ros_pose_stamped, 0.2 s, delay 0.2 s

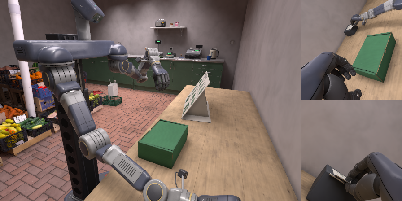R 800 -336 84, 82 0 -57, 57 1 82, 0, tips 15 40 124, 21 53 125, 4 54 126, -13 52 122, -28 49 110. L 356 201 241, 13 -13 -98, -70 70 -18, 30, tips 15 -24 124, 21 -70 125, 4 -69 125, -13 -70 122, -28 -72 110. Base. Camera 679 -666 503, -37 86 -34, 92 40 1
right_pose: {position: {x: 0.7997, y: -0.3360, z: 0.0843}, orientation: {x: 0.624, y: 0.630, z: 0.327, w: 0.328}}
right_gripper: {position: 0.0000}
right_thumb: {thumb_x: 0.0154, thumb_y: 0.0399, thumb_z: 0.1240}
right_index: {index_x: 0.0205, index_y: 0.0533, index_z: 0.1254}
right_middle: {middle_x: 0.0039, middle_y: 0.0536, middle_z: 0.1255}
right_ring: {ring_x: -0.0126, ring_y: 0.0516, ring_z: 0.1222}
right_little: {little_x: -0.0280, little_y: 0.0492, little_z: 0.1096}
left_pose: {position: {x: 0.3560, y: 0.2009, z: 0.2409}, orientation: {x: -0.381, y: 0.920, z: -0.083, w: 0.035}}
left_gripper: {position: 0.0302}
left_thumb: {thumb_x: 0.0153, thumb_y: -0.0242, thumb_z: 0.1244}
left_index: {index_x: 0.0210, index_y: -0.0698, index_z: 0.1254}
left_middle: {middle_x: 0.0042, middle_y: -0.0690, middle_z: 0.1253}
left_ring: {ring_x: -0.0126, ring_y: -0.0700, ring_z: 0.1217}
left_little: {little_x: -0.0279, little_y: -0.0722, little_z: 0.1095}
base: {forward: 0.0000, left: 0.0000, turn_left: 0.000}

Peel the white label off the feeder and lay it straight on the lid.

right_pose: {position: {x: 0.8057, y: -0.3363, z: 0.1066}, orientation: {x: 0.625, y: 0.629, z: 0.327, w: 0.326}}
right_thumb: {thumb_x: 0.0163, thumb_y: 0.0480, thumb_z: 0.1212}
right_index: {index_x: 0.0202, index_y: 0.0485, index_z: 0.1237}
right_middle: {middle_x: 0.0041, middle_y: 0.0516, middle_z: 0.1241}
right_ring: {ring_x: -0.0122, ring_y: 0.0500, ring_z: 0.1214}
right_little: {little_x: -0.0280, little_y: 0.0491, little_z: 0.1095}
left_pose: {position: {x: 0.3562, y: 0.2009, z: 0.2410}, orientation: {x: -0.381, y: 0.920, z: -0.082, w: 0.035}}
left_gripper: {position: 0.0300}
left_index: {index_x: 0.0210, index_y: -0.0693, index_z: 0.1247}
left_middle: {middle_x: 0.0042, middle_y: -0.0689, middle_z: 0.1253}
left_little: {little_x: -0.0279, little_y: -0.0721, little_z: 0.1095}
